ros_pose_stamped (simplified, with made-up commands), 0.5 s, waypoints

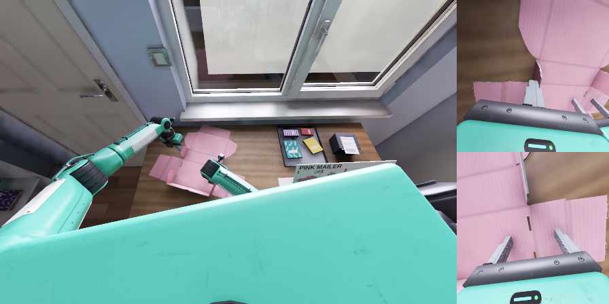R 439 -15 16, 16 -8 -98, -47 -88 0, 90. L 640 157 70, -10 -19 -98, -46 -86 21, 0. Base. Head -12 60. Camera 116 -14 865, 49 -10 -87, -21 -98 0
right_pose: {position: {x: 0.4395, y: -0.0153, z: 0.0161}, orientation: {x: 0.967, y: -0.239, z: 0.088, w: 0.021}}
right_gripper: {position: 0.0897}
left_pose: {position: {x: 0.6395, y: 0.1567, z: 0.0699}, orientation: {x: 0.965, y: -0.239, z: -0.028, w: 0.104}}
left_gripper: {position: 0.0000}
base: {forward: 0.0000, left: 0.0000, turn_left: 0.000}
head: {pan: -0.211, tilt: 1.049}

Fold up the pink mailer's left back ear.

right_pose: {position: {x: 0.4392, y: -0.0152, z: 0.0014}, orientation: {x: 0.967, y: -0.239, z: 0.088, w: 0.022}}
right_gripper: {position: 0.0896}
left_pose: {position: {x: 0.6159, y: 0.1106, z: 0.0363}, orientation: {x: 0.969, y: -0.240, z: -0.011, w: 0.048}}
base: {forward: 0.0001, left: 0.0000, turn_left: 0.000}
